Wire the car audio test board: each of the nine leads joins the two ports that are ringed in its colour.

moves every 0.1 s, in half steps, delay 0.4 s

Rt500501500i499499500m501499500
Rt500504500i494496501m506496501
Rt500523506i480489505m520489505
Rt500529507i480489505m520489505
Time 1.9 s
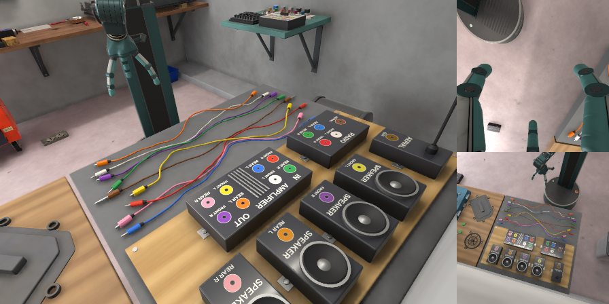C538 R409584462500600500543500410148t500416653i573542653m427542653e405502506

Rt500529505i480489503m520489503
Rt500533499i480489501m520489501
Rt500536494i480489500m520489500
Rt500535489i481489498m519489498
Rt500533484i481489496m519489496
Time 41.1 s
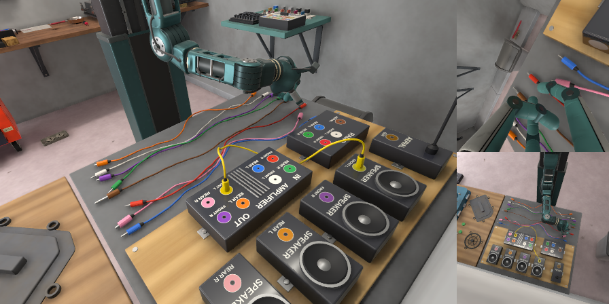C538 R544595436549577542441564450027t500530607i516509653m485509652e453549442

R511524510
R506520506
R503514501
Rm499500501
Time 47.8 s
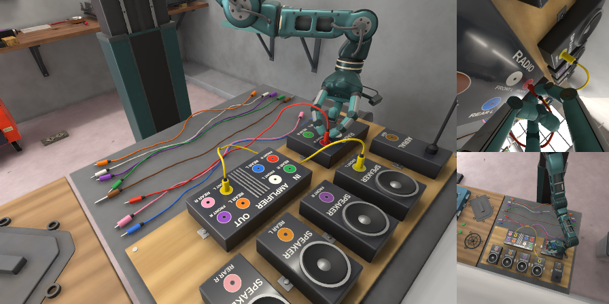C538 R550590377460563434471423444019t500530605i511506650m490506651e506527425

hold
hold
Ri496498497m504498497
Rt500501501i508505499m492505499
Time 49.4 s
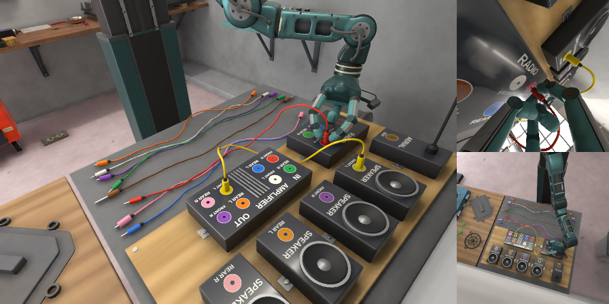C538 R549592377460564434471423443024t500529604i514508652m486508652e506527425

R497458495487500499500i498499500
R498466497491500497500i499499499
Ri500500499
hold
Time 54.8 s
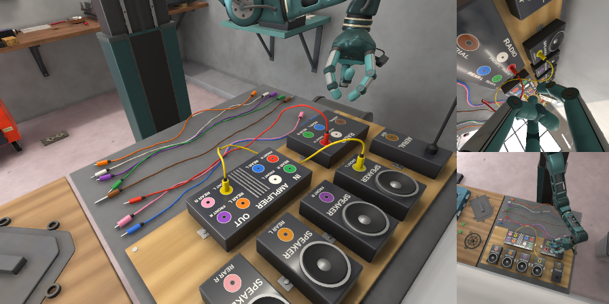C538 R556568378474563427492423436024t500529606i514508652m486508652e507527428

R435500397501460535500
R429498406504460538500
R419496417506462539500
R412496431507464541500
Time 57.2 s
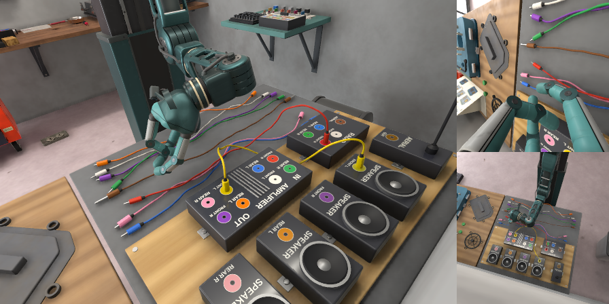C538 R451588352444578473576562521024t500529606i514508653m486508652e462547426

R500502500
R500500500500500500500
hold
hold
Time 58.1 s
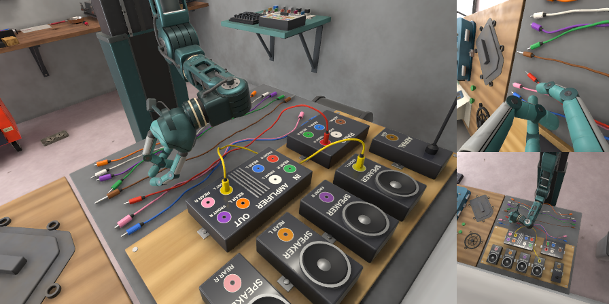C538 R448593352440577478572564527024t500529607i514508653m486508652e462547425

R475530490
R480528492
R487526494
R492518498
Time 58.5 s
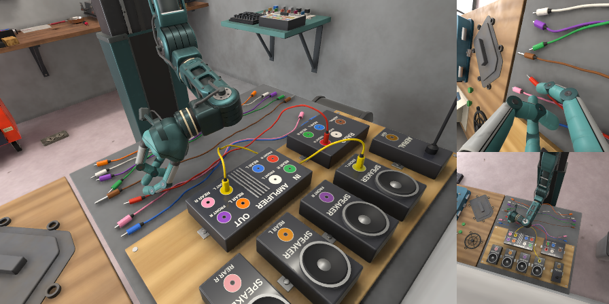C538 R443598350440577477572564528024t500529606i514508653m486508652e461546424

R497512499
R500508500500498500500i501501500
Ri503502501m499501502
R500506500500500500500i504502502m498501503
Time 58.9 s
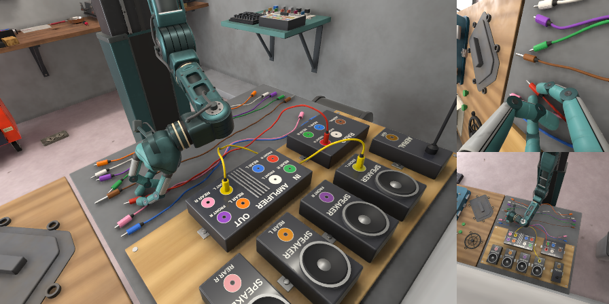C538 R439604348440577477571564528023t500529607i513508652m486508652e461546422

Ri505503503m496502503
Rt500500499i506503503m494503503
Ri501500503m498501503
Ri483490490m516491490
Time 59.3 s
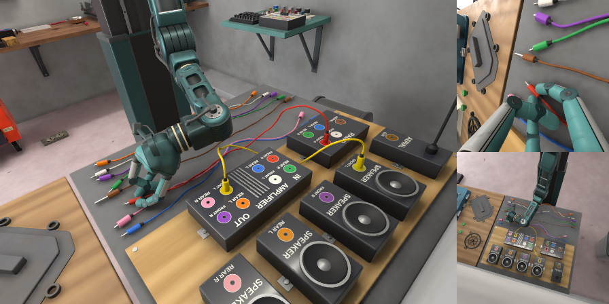C538 R439604348440576476571565528022t500529607i513507652m488507652e461546422

R498508501i484491489
Rt500500501i486492490
Ri487493491m514493491
Ri487493492m513493492
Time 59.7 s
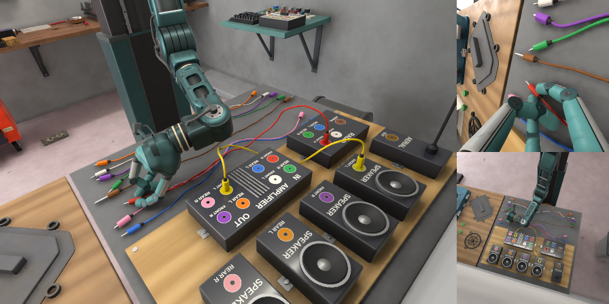C538 R439604348440576476571565528021t500529606i512507653m488507653e461546422

Rm513493492
hold
hold
hold
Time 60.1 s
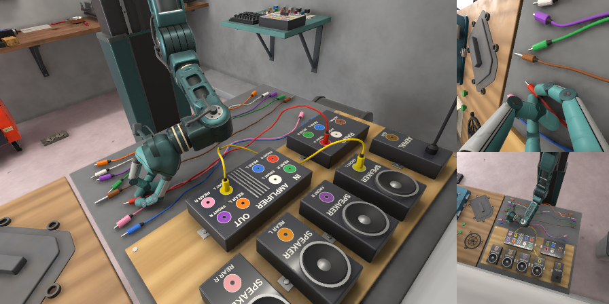C538 R439605348440576476571565528019t500529607i511506651m490506651e461546422

R501490502502498496500
R503474501502498492500
R511450498503496486500
R519428497503494479500
R536408496505492471500
R551396493505490463500
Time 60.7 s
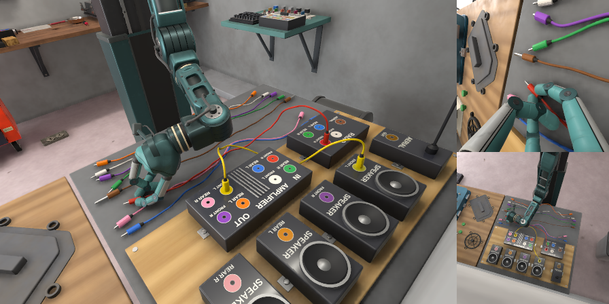C538 R439603348442578476572563529019t500529607i511506651m490506651e460547424

R564396492503488457500
R572402493504486455500
R583412496504486452500
R594424501505486449500
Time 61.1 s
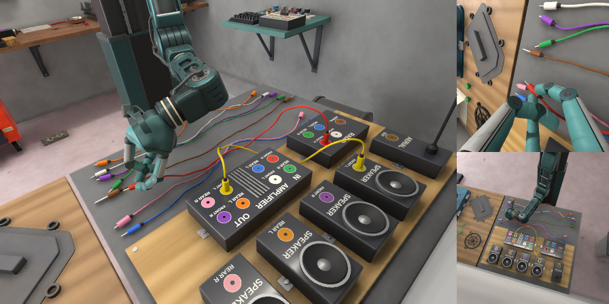C538 R445587347458587476581548534019t500529607i511506651m490506651e458547427

R603446504505486446500
R609468510510488446500
R611494516516490444500
R610516521521494445500
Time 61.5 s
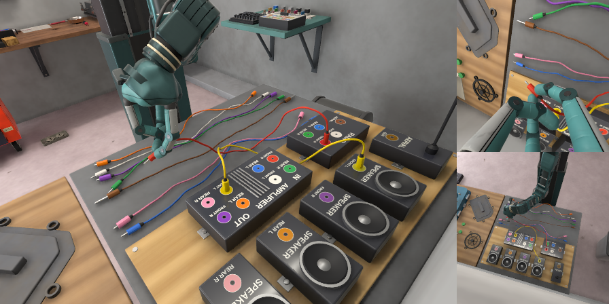C538 R462568346492597476588518543019t500529607i511506651m490506651e461546421

R601532527528498448500
R593544532536500453500
R582554534541500456500
R570560533544502461500
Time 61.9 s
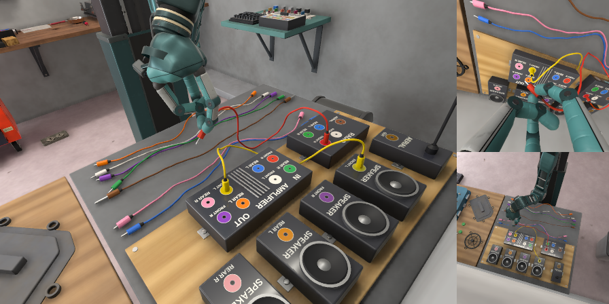C538 R486563349532594485584479551019t500529606i511506651m490506651e463544416

R550562529541502468500
R533560521534502475500
R517550511525500484500
R506538506515500490500
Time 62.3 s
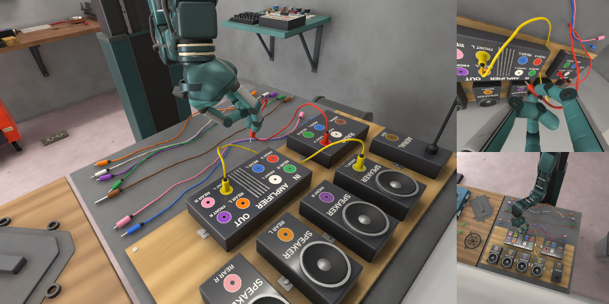C538 R506571357561579509570441541019t500529607i511506651m490506651e462544415

R501522502
R498512501502502499500
R500504500
hold
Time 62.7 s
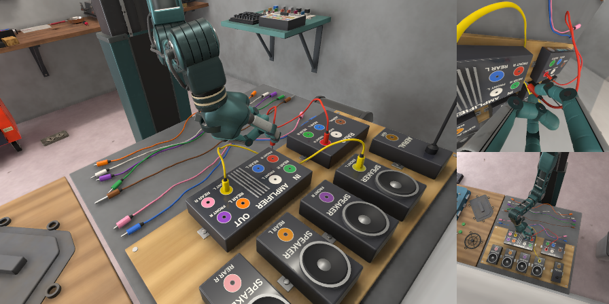C538 R513582361573564525559423526019t500529607i511506651m490506651e461543413

hold
hold
hold
R497508499503500501500
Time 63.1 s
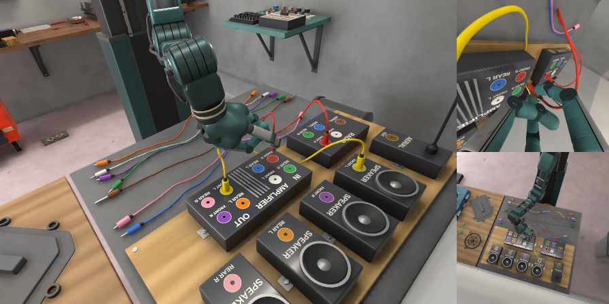C538 R513584362574563525558422524019t500529607i511506651m490506651e461543413

R497514499
R499516498502498499500
R500516500
R500514500
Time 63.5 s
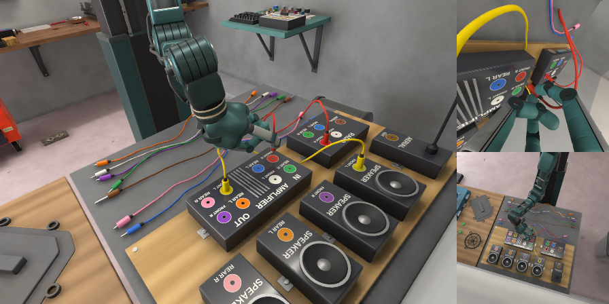C538 R513584362573563525558422524019t500529607i511506651m490506651e461543413

R500514500
R500516500
R501518502
R501518502
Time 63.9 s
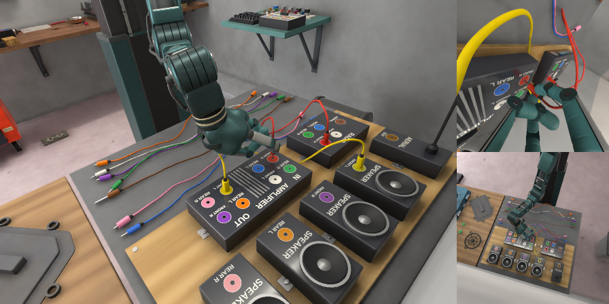C538 R513588361574562527558422524019t500529607i511506651m490506651e461543413

R501520502
hold
hold
Rt500500499
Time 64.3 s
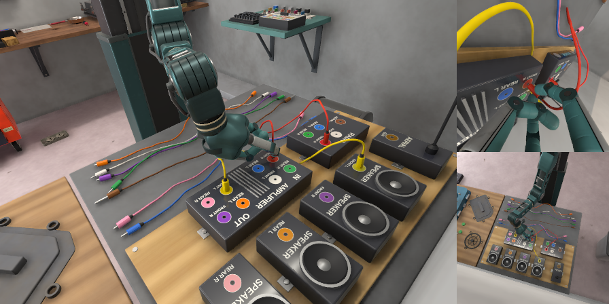C538 R513590361574562527557421524019t500529607i511506651m490506651e461543413

hold
Ri504502499m496502499
Rt500500501i508505499m492505499
Ri508505499
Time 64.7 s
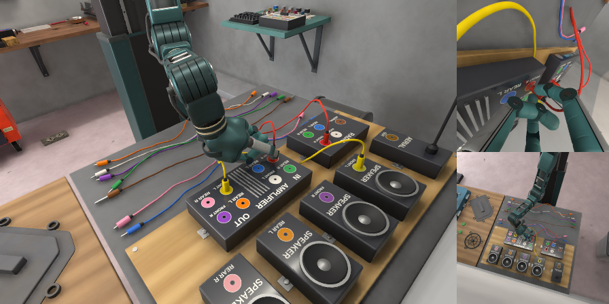C538 R513591361574562527557421524018t500529606i510506650m491505650e461543413

R503502501i507504500m492505499
Rt500500498i500500502m497502502
Ri496498503m501499503
Ri495497502m505497502
Ri497498502m504498502
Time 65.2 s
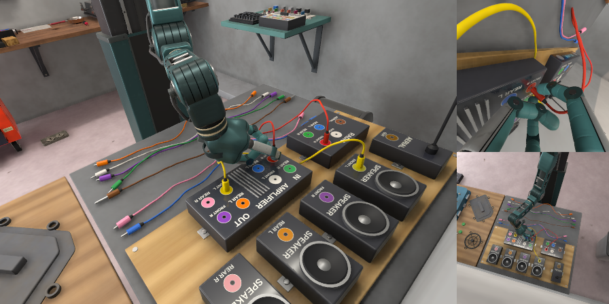C538 R513592361573562527558422524028t500529607i517510649m484509649e461543413

hold
Rt500500501
hold
Rt500500502
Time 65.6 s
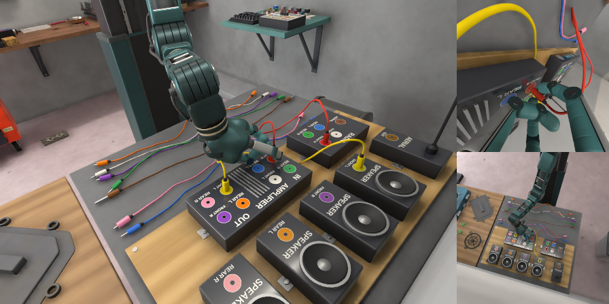C538 R513592362573562527558422524026t500529605i515509652m485509651e461543413

hold
R500496500
R503476501503500498500
R504458502507500496500
R504468502
R501488502
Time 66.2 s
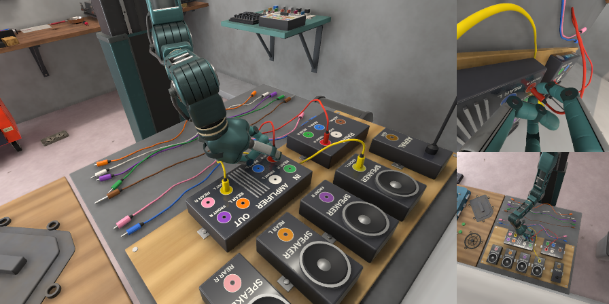C538 R513592361573562527558422524025t500529607i514508653m486508653e461543413

hold
hold
Ri491495499m509495499
Ri483490490m517490490
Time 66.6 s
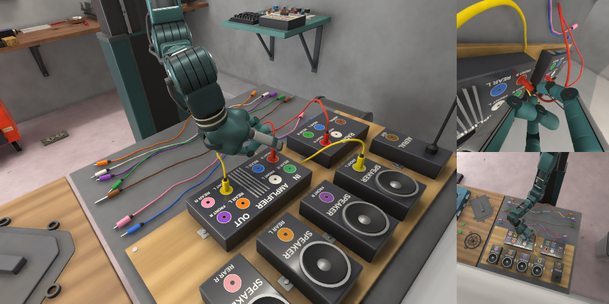C538 R514586362575560529556420521025t500529607i514508653m486508653e461543412

Ri484491490m517490490
Ri484491489m516491489
Ri484491489m516491489
R500500500
Rt500500499
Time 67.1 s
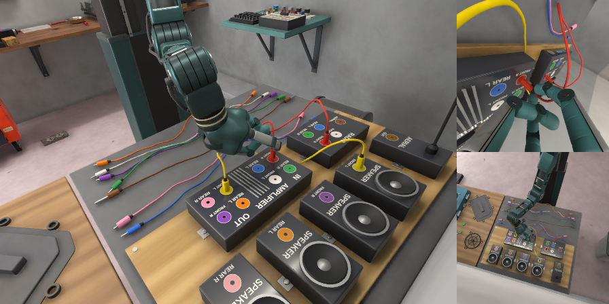C538 R514586362575560529556420521016t500529607i508505651m491505651e461543412

Ri484491489
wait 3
R500508500
R501516502
R501522502
R501530502
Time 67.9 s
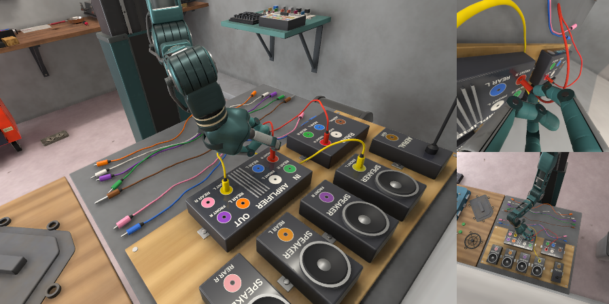C538 R514586362575560529556420521015t500529606i508505650m492505651e461543412

R503530501
R501534502502502503500
R501530502
hold
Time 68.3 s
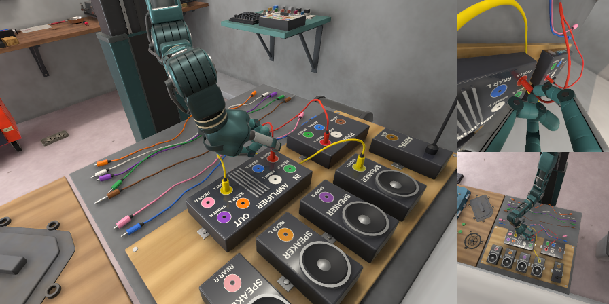C538 R514588362575559528555420522016t500529606i508505650m492505650e461543412

Rt500500501
hold
Ri499500498m500500498
Rt500500498i508504499m492505499
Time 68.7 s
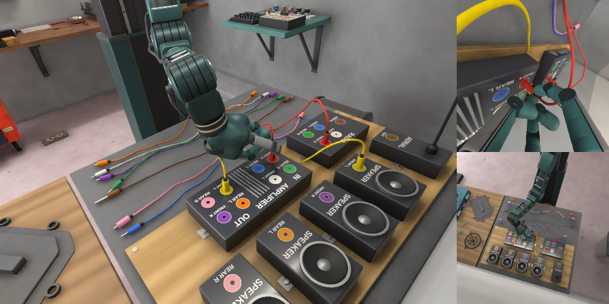C538 R514589362576559528555419522017t500529606i510505650m492505650e461542412

hold
Ri508505498m492505498
Ri504502501m494503501
R498498504i500500503m499501503
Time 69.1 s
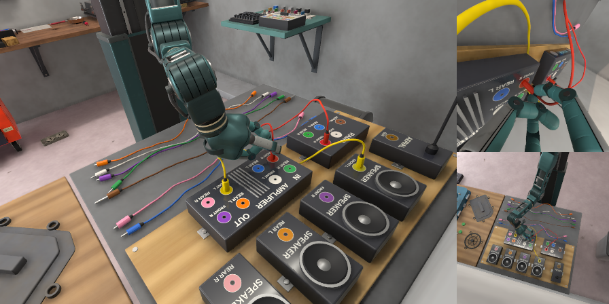C538 R514589362576559528555419522017t500529607i510506650m491505650e461543412

Rt500500501i496498503m503498503
Ri496498502m504498502
Rt500500502
Rm501499501
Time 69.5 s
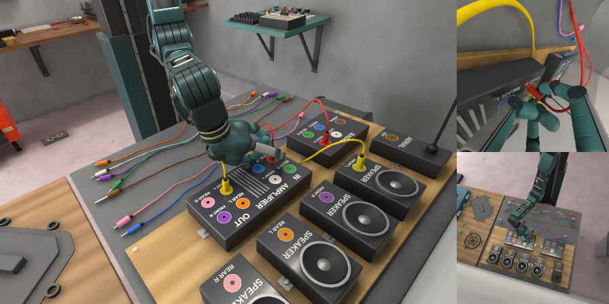C538 R514592362575560528556420521033t500529605i519511649m481511649e461543412

hold
hold
R485488495
R470476484499500503500
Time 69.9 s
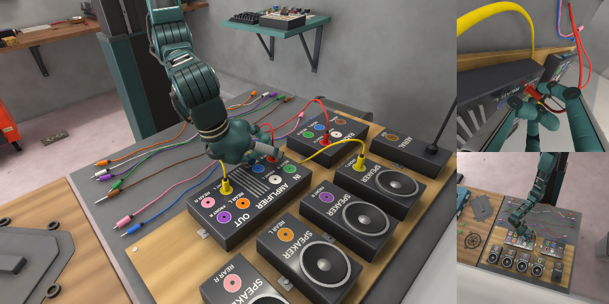C538 R514592362575560528557420521027t500529606i516509652m484509652e461543412

R460462454496500512500
R458450432491498523500
R462432439484498523500
R468420459477498520500
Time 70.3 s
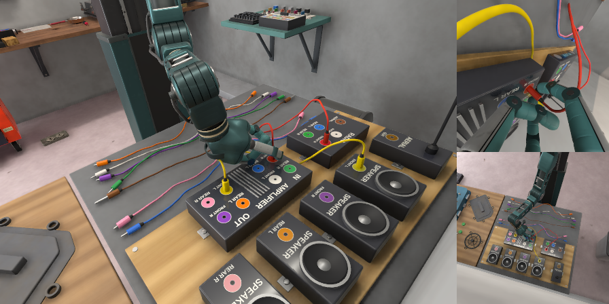C538 R513591362575560528557420521027t500529607i515509652m484509652e461543412

R458424473469496523500
R444436477462494530500
R433454482460492534500
R429468487462492537500
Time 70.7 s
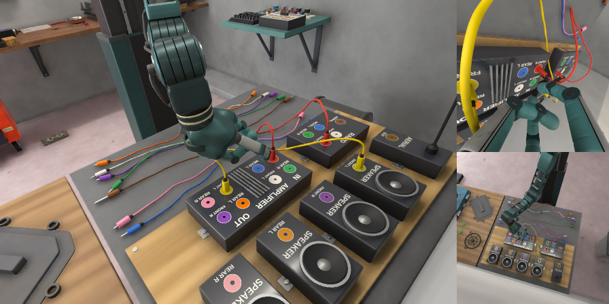C538 R503579349565572523567431528027t500529607i515509652m484509652e462539404

R425482492466492539500
R424490497467492541500
R423498503469490544500
R425506506472490545500
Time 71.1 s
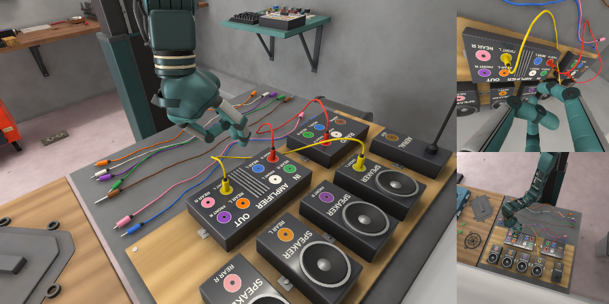C538 R490567344547588503577457547027t500529607i515509652m484509652e462541407

R428516507473492546500
R431526507476494547500
R433538508478494550500
R436548508480492549500
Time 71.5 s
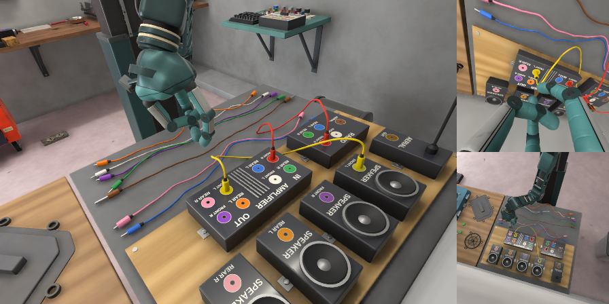C538 R473565343519597483581495558027t500529607i515509652m484509652e460545418

R439562506481492551500
R441574501481494548500
R453576495486494538500
R468570492490494525500
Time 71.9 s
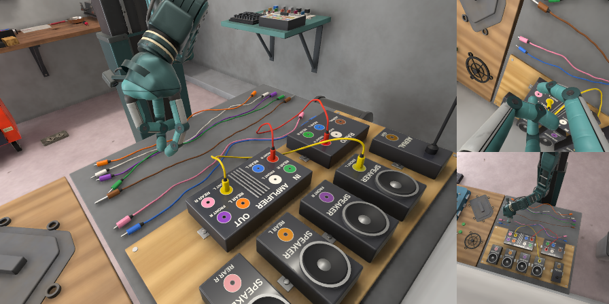C538 R457571344486593466573533560027t500529607i515509652m484509652e455548433

R480554492494496516500
R488536493497498509500
R495518496
R499508498
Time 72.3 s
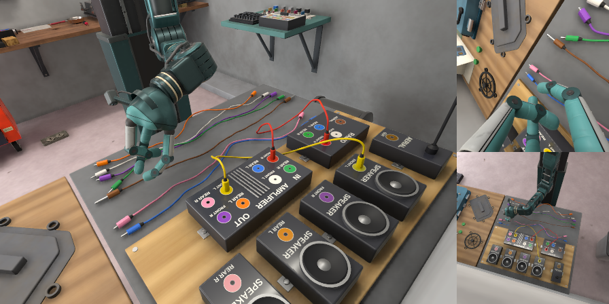C538 R446586343461580455556559558027t500529607i515509652m484509652e453549440

hold
hold
R490508492500494500500
R477518484500490500500
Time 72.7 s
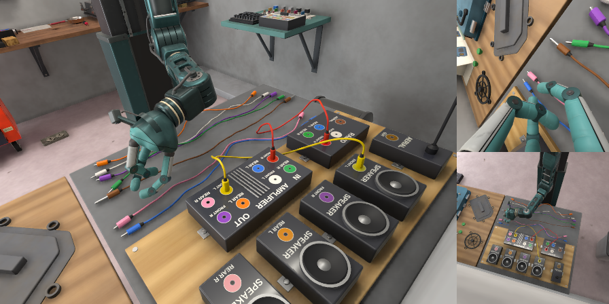C538 R443593342457577453551564557027t500529607i515509652m484509652e453549440

R474524482500488500500
R475524480498488501500
R479528478497490499500
R481530479499492498500
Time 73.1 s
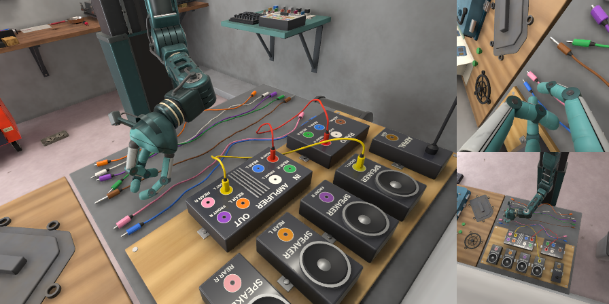C538 R442594341458577452550564559027t500529607i515509652m484509652e452549440

R487528484
R492524488
R496518493
R498512497
